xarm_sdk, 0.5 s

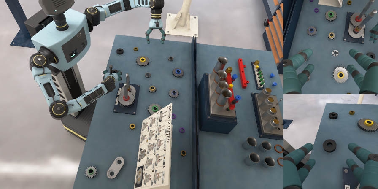R 317 72 967, -39 73 -56, 88 47 -1, 68, tips 19 -42 131, 19 42 131, -19 41 131, -19 -41 131. L 500 305 1165, 26 -43 -87, -86 -52 0, 70, tips 19 43 131, 19 -43 131, -19 -43 131, -19 43 131. Base. Camera 908 -653 2113, -25 49 -83, 87 49 3
right.set_servo_cartesian([316.7, 72.4, 967.5, -179.3, -55.9, 117.5])
right.set_gripper_position(515)
right.move_thumb(18.6, -42.1, 131.2)
right.move_index(18.6, 41.8, 131.4)
right.move_middle(-18.6, 41.4, 131.3)
right.move_ring(-18.6, -41.4, 131.3)
left.set_servo_cartesian([500.0, 305.0, 1165.0, -179.8, -30.0, -58.9])
left.set_gripper_position(536)
left.move_thumb(18.6, 43.4, 130.8)
left.move_index(18.6, -43.1, 130.8)
left.move_middle(-18.6, -43.4, 131.1)
left.move_ring(-18.6, 43.5, 130.9)
base.move(0.0, 0.0, 0.0)

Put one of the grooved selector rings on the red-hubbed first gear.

right.set_servo_cartesian([281.3, 134.8, 938.9, -179.4, -60.3, 130.6])
right.set_gripper_position(519)
right.move_thumb(18.6, -42.3, 131.2)
right.move_index(18.6, 42.1, 131.4)
right.move_middle(-18.6, 41.8, 131.3)
right.move_ring(-18.6, -41.7, 131.3)
left.set_servo_cartesian([499.8, 305.9, 1164.5, -179.9, -29.8, -58.8])
left.set_gripper_position(540)
left.move_thumb(18.6, 44.0, 130.6)
left.move_index(18.6, -42.9, 131.0)
left.move_middle(-18.6, -44.2, 130.6)
left.move_ring(-18.6, 42.8, 130.8)
